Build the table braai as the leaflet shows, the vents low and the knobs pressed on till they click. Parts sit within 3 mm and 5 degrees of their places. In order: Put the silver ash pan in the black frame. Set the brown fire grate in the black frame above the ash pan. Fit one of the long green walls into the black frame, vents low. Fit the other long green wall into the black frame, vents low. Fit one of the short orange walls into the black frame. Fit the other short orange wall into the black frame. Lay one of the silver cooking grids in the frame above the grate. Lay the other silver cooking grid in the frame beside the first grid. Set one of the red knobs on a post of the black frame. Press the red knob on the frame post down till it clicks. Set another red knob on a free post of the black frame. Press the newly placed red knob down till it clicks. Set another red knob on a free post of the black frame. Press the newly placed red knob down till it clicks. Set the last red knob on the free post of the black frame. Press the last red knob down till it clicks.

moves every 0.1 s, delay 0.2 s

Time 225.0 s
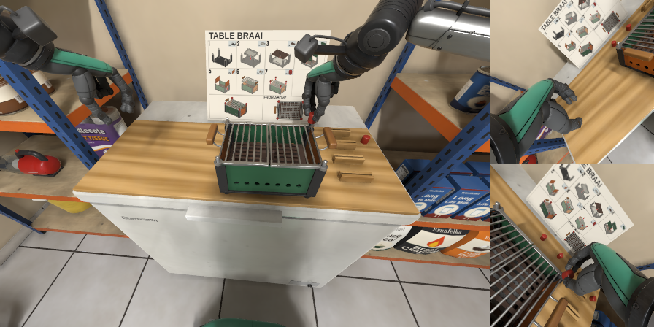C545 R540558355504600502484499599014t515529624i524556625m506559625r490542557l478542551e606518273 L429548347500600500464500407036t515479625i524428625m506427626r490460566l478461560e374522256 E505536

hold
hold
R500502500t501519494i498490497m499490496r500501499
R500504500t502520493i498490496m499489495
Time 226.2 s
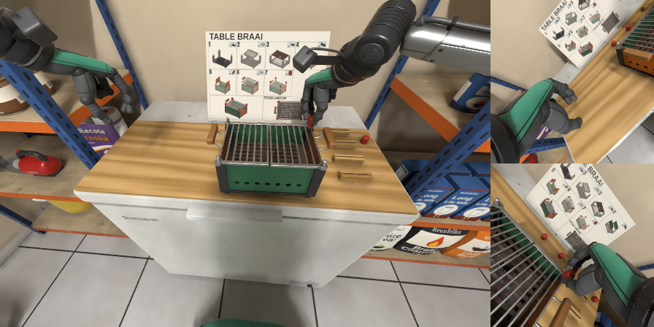C545 R540560355504600503484498599012t513530623i524554625m505559624r490543556l478542551e606519274 L429548347500600500463500407036t515479625i524428625m506427626r490460566l478461560e374522257 E505536

R501500500
hold
hold
Rm501486493
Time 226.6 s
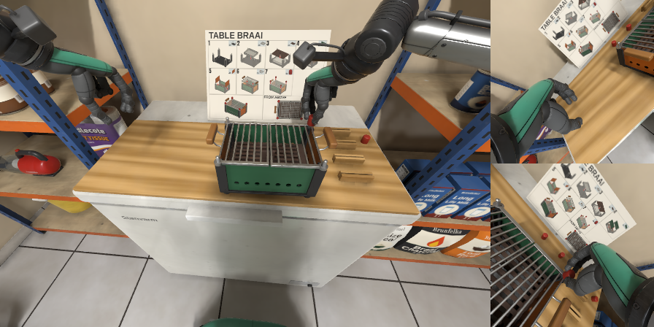C545 R540559355504600502484499599011t514531624i524554625m504559624r490543556l478542551e606519273 L429548347500600500464500407036t515479625i524428625m506427626r490460566l478461560e374522256 E505536

Rt503521493i497490496m501489495
Rt501507498i499497499m500496499
R501500500t500499500i500501500m499500500
R501499500t500499500i500501500m499501500
R500498500t500499500i500501500m499502500
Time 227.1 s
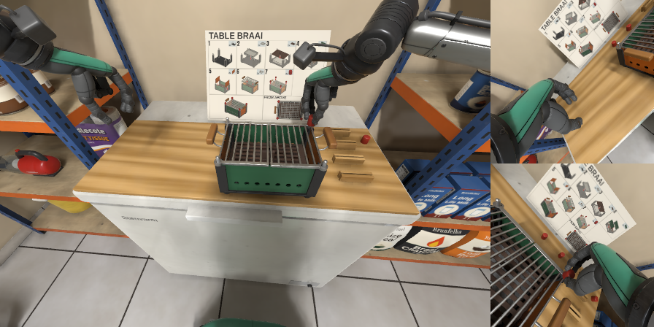C545 R540559355504600502484499599012t514530624i524555625m505560625r490543556l478542551e606519273 L429548347500600500464500407036t515479625i524428625m506427626r490460566l478461560e374522256 E505536

R500493500t500498500i500502500m500502500e499495500
R500488500t500495500i500507500m500506500r500499501l500499501e498492500
R500484502t501490500i500517500m501511500r500499502l500500503
R499483505t501492500i499516500m501511500r500498506l500499503
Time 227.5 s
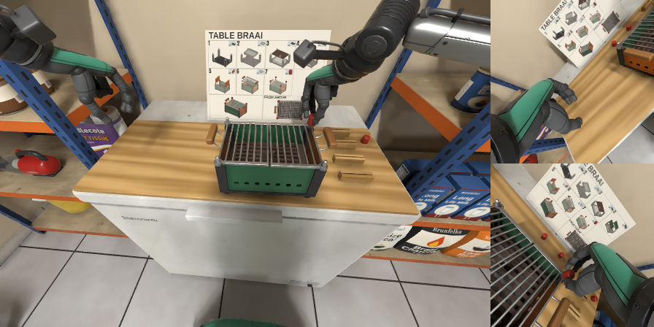C545 R540558355504600501484499599017t514528624i525557625m504562625r490543556l478542551e606518273 L429548347500600500464500407036t515479625i524428625m506427626r490460566l478461560e374522256 E505536

R498491512t501496500r500499504l501497504
R496499519m501503500r500497504l501498505
R497505517r500498503l500500503
R498507511r500499503l500501503
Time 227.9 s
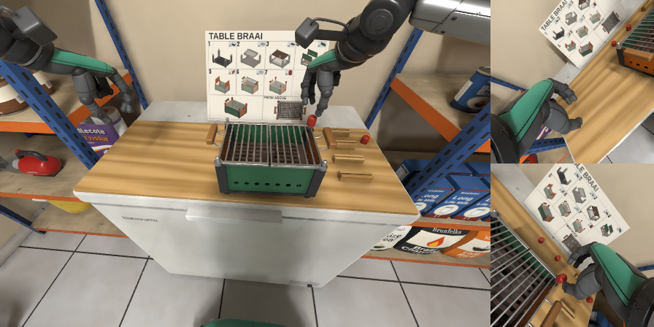C545 R539553358504600501484499599040t515519624i524574625m505574625r490541561l478540555e604516275 L429548347500600500464500407036t515479625i524428625m506427626r490460566l478461560e374522257 E505536

R500510505l500500502
R501512501500500500500
R500511499r500501501
R500513500t500500501r500501501
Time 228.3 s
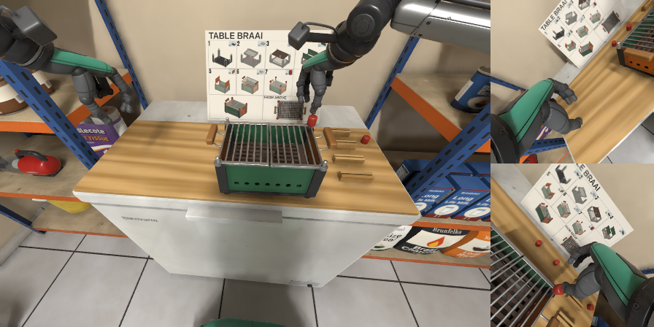C545 R539556363504600501484500599041t515519624i524575625m506574625r490539564l478539559e601517277 L429548347500600500464500407036t515479625i524428625m506427626r490460566l478461560e374522256 E505536

Rr500501501
Rt501498501
Rt502498501r500500501
R502512500t502497501
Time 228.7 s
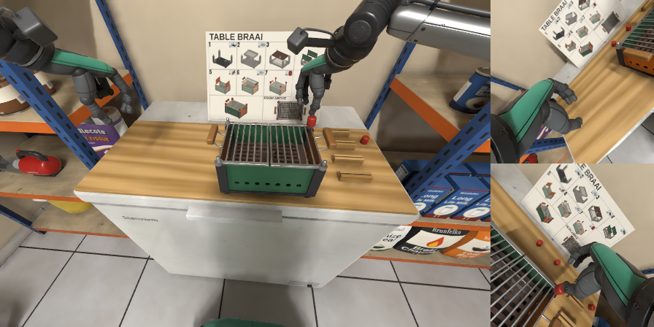C545 R538556363504600501484499599039t514521624i524575625m506574625r490540565l478539559e601518278 L429548347500600500464500407036t515479625i524428625m506427626r490460566l478461560e374522257 E505536

R502513500
R501515500
R501517500t502496502
R501519500
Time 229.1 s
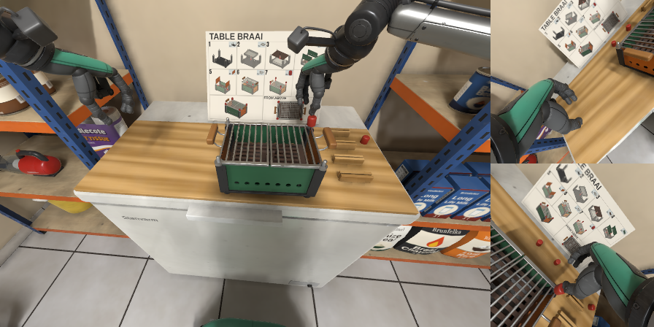C545 R539556363504600501484500599039t514521624i524575625m506574625r490540566l478539559e601518278 L429548347500600500464500407036t515479625i524428625m506427626r490460566l478461560e374522257 E505536

R502521501
R502522501
Rt503494501
hold
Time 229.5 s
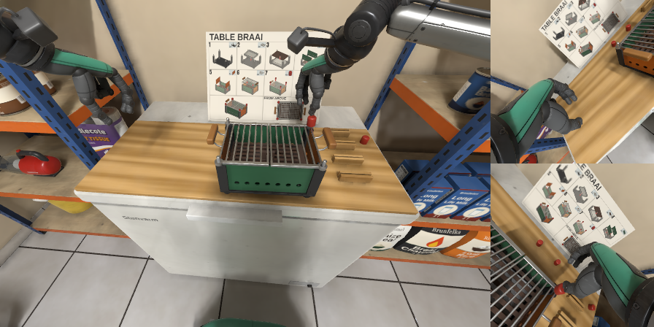C545 R538556364504600501484500599038t514521624i524575625m506574625r490540566l478539559e601518279 L429548347500600500464500407036t515479625i524428625m506427626r490460566l478461560e374522257 E505536

Rt504493501
Rt504493502
R503521503t505493502
R503521505
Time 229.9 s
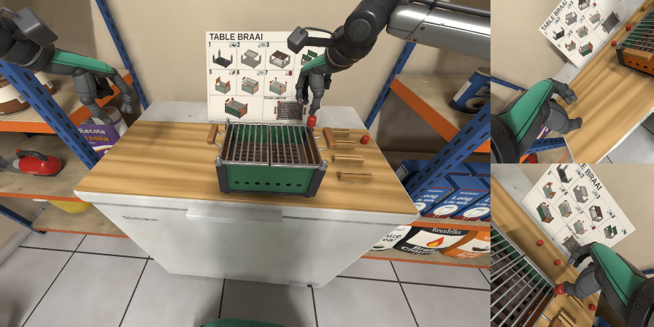C545 R538557363504600501484500599039t513520624i524575625m506574625r490540566l478539559e601518279 L429548347500600500463500407036t515479625i524428625m506427626r490460566l478461560e374522257 E505536

hold
R502522502
Rt504497501
hold
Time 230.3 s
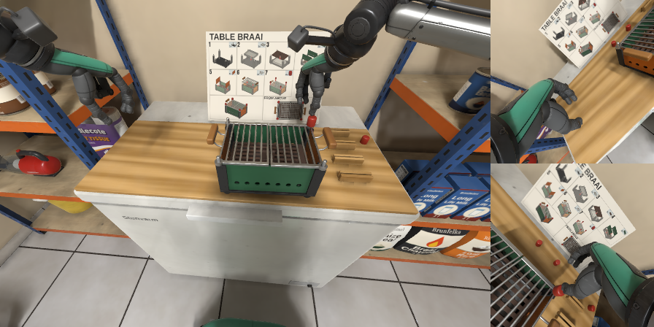C545 R539556365504600500484500599043t515517625i524575625m506574625r490540566l478539559e600518279 L429548347500600500463500407036t515479625i524428625m506427626r490460566l478461560e374522257 E505536

R502521501t505495501i500503500m500503500e504502497
R502519501t505494501e504501497
R502516502e503505499
R501516506e501507501
R499518512
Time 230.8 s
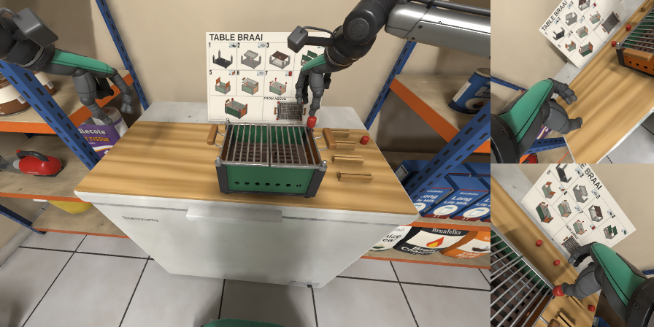C545 R539557365504600500484501599045t515517625i524577625m506577625r490540566l478539559e600517279 L429548347500600500464500407036t515479625i524428625m506427626r490460566l478461560e374522257 E505536

R497529520501501501500
R496541527501501502500t503504500
R496555531501501502500t505514500
R501504505499500500500t507516501i500510500m500510500
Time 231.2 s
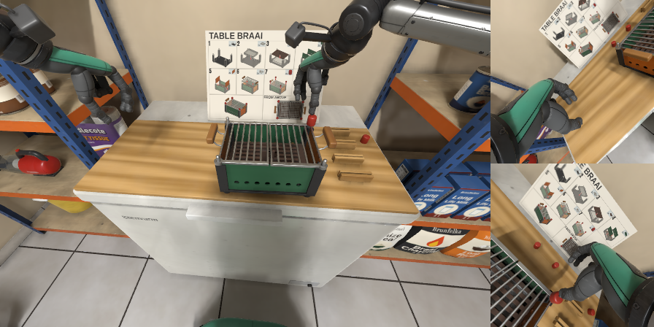C545 R538557369503600499484501599062t514501625i524577625m506577625r490540566l478539559e597518282 L429547347500600500464501407036t515479625i524428625m506427626r490460566l478461560e374522257 E505536

R504500498t509527503
Rt507519500
Rt498502500
R500496497t496496500
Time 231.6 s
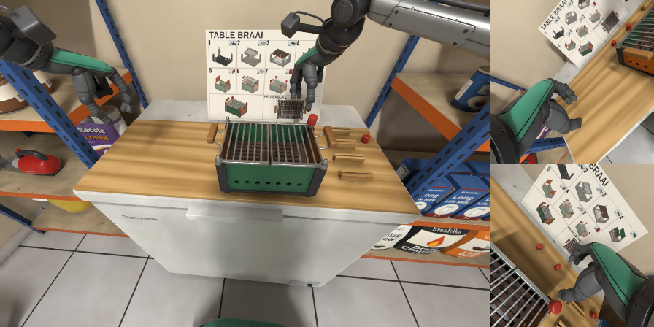C546 R537558371502600492483509598064t518506625i524585625m506585625r490540566l478539559e592518284 L429548346500600500464500407036t515479625i524428625m506427626r490460566l478461560e374522256 E505536

hold
R500502503
R500504508501500501500e498499501
R499505512502501501500e494500504
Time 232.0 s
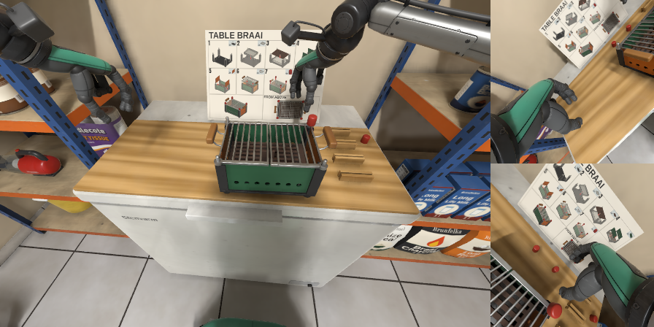C545 R537558372502600497484503599065t516508624i524587625m506587625r490540566l478539559e594519284 L429547347500600500463500407036t515479625i524428625m506427626r490460566l478461560e374522257 E505536

R498506516503501501500e491502506
R497509517503501501500
R498513516503501501500
R499519512
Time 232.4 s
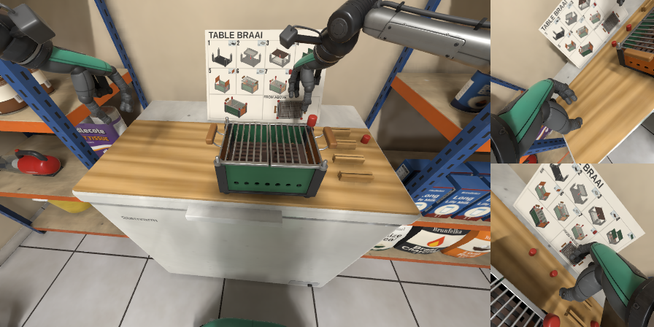C545 R536560377500600499484501599066t515507624i524587625m506587625r490540566l478539559e591519285 L429548347500600500464500407036t515479625i524428625m506427626r490460566l478461560e374522256 E505536

R500525506
R500527502
R500528500
R500529500
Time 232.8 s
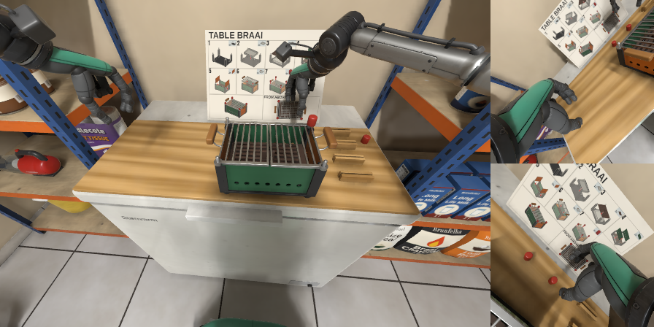C545 R536568382500600502485498599066t515507624i524587625m506587625r490540566l478539559e589523287 L429548347500600500464500407036t515479625i524428625m506427626r490460566l478461560e374522256 E505536

R500530500
R500527500e500508500 L500500500
R500523499
R500516499
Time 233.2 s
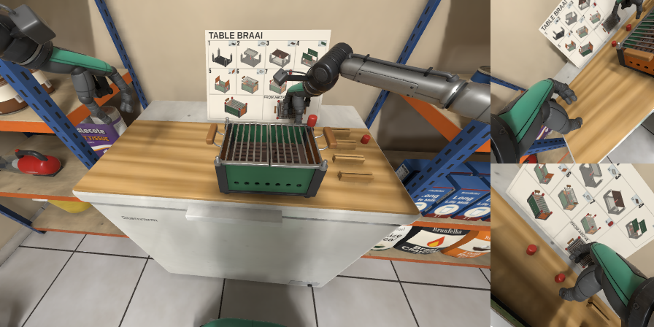C545 R536580382500600502485498599066t515507624i524587625m506587625r490540566l478539559e589529287 L429548347500600500464500407036t515479625i524428625m506427626r490460566l478461560e374522256 E505536

R500510500
R500504500
hold
hold
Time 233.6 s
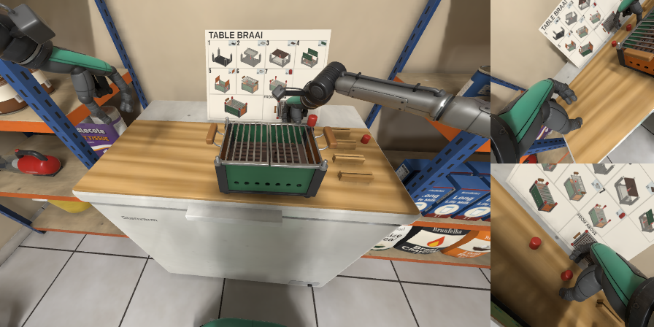C545 R536587382500600502485498599066t515507624i524587625m506587625r490540566l478539559e589531287 L428548347500600500464500407036t515479625i524428625m506427626r490460566l478461560e374522256 E505536

R500500500t500502500i500498500m500498500
R500501500t500506500i500495500m500495500
Ri500495500
Rt500505500i500495500m500495500
Rt500504500i500495500m500495500
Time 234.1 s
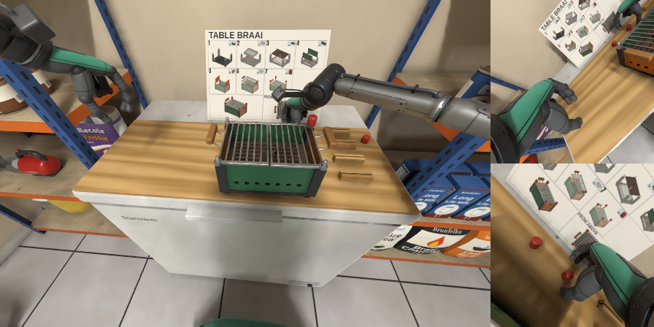C545 R536588382499600502485498599059t515510624i524584625m506584625r490540566l478539559e589532287 L429548347500600500464500407036t515479625i524428625m506427626r490460566l478461560e374522256 E505536

Rt500504500i500495500m500495500
Rt500504500i500495500m500495500
Rt500504500i500495500m500495500
Rt499504500i500495500m500495500
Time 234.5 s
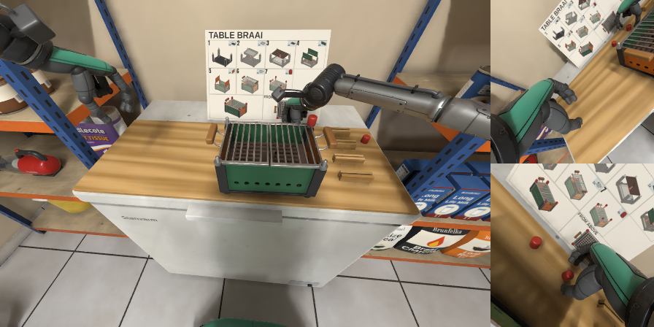C545 R536588382499600502485498599048t515515624i524578625m506578625r490540566l478539559e589532287 L429548347500600500464500407036t515479625i524428625m506427626r490460566l478461560e374522256 E505536

Rt499504500i500495500m500495500
Rt500504500i500495500m500495500
Rt500504500i500495500m500495500
Rt500504500i500495500m500495500
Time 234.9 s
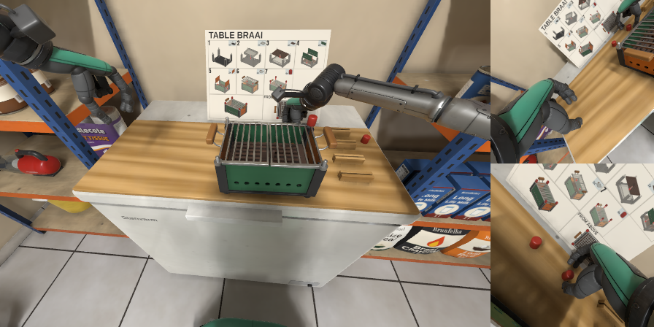C545 R536588382500600502485498599037t515520624i524572625m506572625r490540566l478539559e589532287 L429548347500600500464500407036t515479625i524428625m506427626r490460566l478461560e374522256 E505536

Rt500504500i500495500m500495500
Rt500504500i500495500m500495500
Rt500505500i500495500m500495500
Rt500505500i500495500m500495500
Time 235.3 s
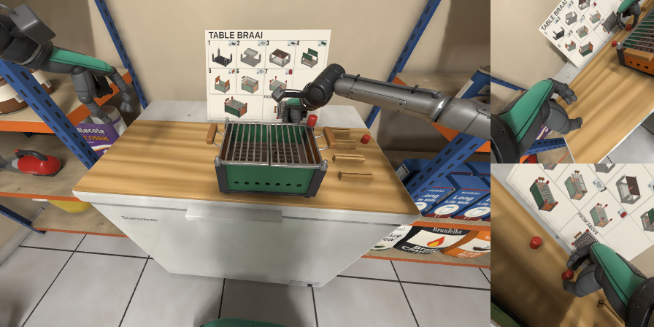C545 R536588382499600502485498599026t515524624i524566625m506566625r490540566l478539559e589532287 L429548347500600500464500407036t515479625i524428625m506427626r490460566l478461560e374522256 E505536

Rt500505500i500495500m500495500
Rt500505500i500495500m500495500
Rt500500499i500495500m500501500
Rt500506498i499498499m500498498
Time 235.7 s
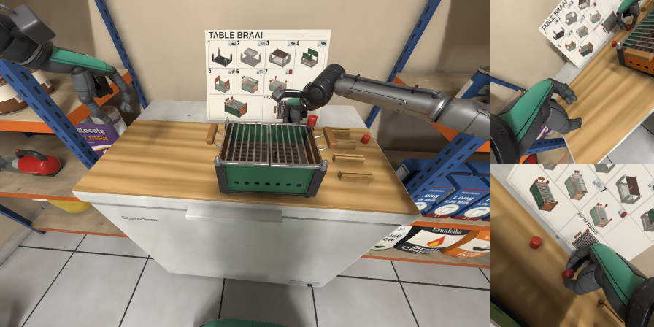C545 R536588382499600502485498599017t515529625i524560626m506561626r490540566l478539559e589532287 L429548347500600500464500407036t515479625i524428625m506427626r490460566l478461560e374522256 E505536

Rt501514496i499496498m500494497r500500498l501500498
Rt502517495i499495497m500493497r500500497
Rt501515496i499494498l501501497
Rm500493497r500500497
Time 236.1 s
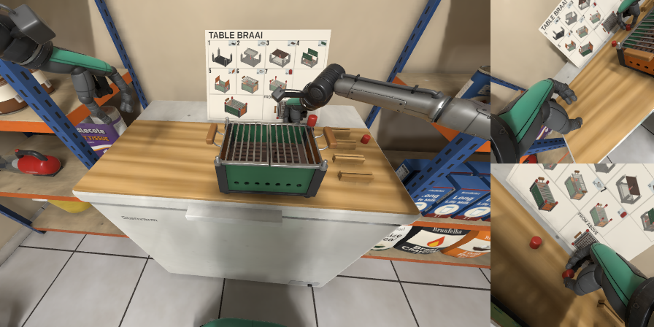C545 R536588382500600502485498599015t515530624i524559625m506560625r490540565l479539559e589532287 L428548347500600500464500407036t515479625i524428625m506427626r490460566l478461560e374522256 E505536

Ri498493498r500500497l501500498
Rr500500497l500500498
R500497500
R499494499r500500497l500500498
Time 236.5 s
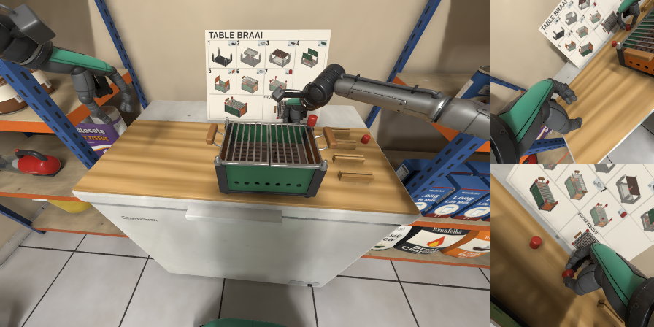C545 R536588382500600502485498599014t515530624i524559625m506560625r490540562l479540556e589532287 L429548347500600500464500407036t515479625i524428625m506427626r490460566l478461560e374522256 E505536

R495487497
R490479495r500501497l500501498
R483471491501500500500
R476465487501500501500
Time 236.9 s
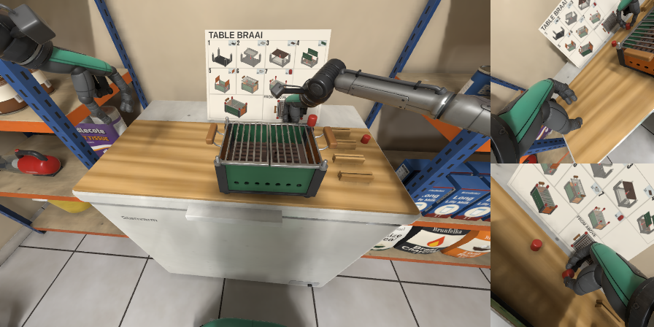C545 R534584382499600502486498599014t515530624i523559625m506560625r491540559l479540553e589531287 L428548347500600500464500407036t515479625i524428625m506427626r490460566l478461560e374522256 E505536

R472461485r499501499l500501499e495481501
R470461484e491478502
R470461484500499500500e490480502
R469461484500499501500r500502499l500500499e487480503
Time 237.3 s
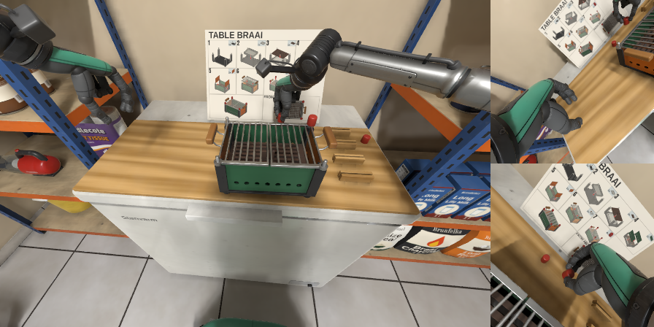C545 R524569376499600503486496599014t515530624i523559625m506560625r490541557l478541552e587524288 L428548347500600500464500407036t515479625i524428625m506427626r490460566l478461560e374522256 E505536

R468465483e486484503
R465470482501500501500e483484504
R462480480
R459489479
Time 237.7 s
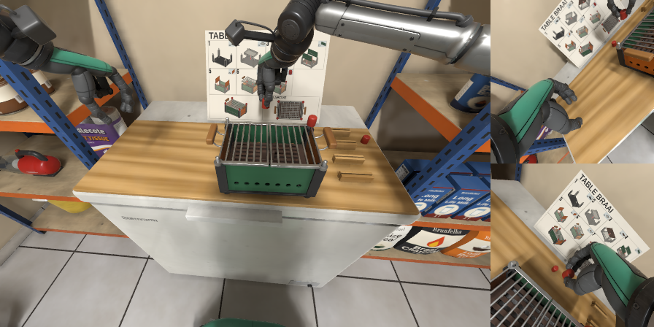C545 R510554369498600504485496599014t515530624i523559625m506560625r490543556l478542551e582516289 L429548347500600500464500407036t515479625i524428625m506427626r490460566l478461560e374522256 E505536

R459496479500499501500
R463500481m499492497
R472504485
R482506490
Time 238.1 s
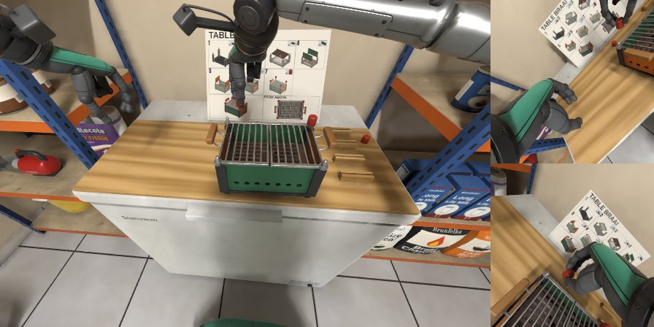C545 R493550361497600505484495599014t515530624i523559625m506560625r490543556l478541551e574512291 L429548347500600500464500407036t515479625i524428625m506427626r490460566l478461560e374522256 E505536

R492506495m500493497
R497504498
hold
hold
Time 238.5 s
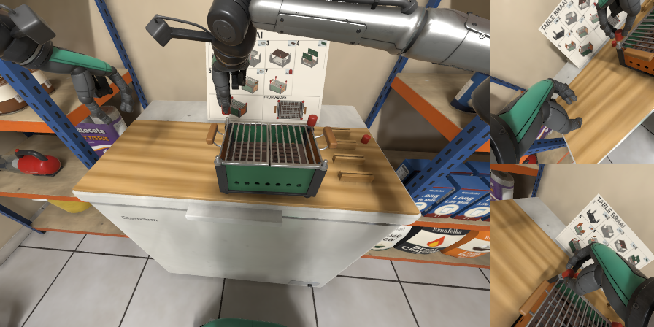C545 R486552357497600504484495599014t515530624i523559625m506560625r490543556l478541551e569513292 L429548347500600500464500407036t515479625i524428625m506427626r490460566l478461560e374522256 E505536

R501500500
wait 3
R500500500501500500500
R500501501501500499500
R500502501502500499500e498497500
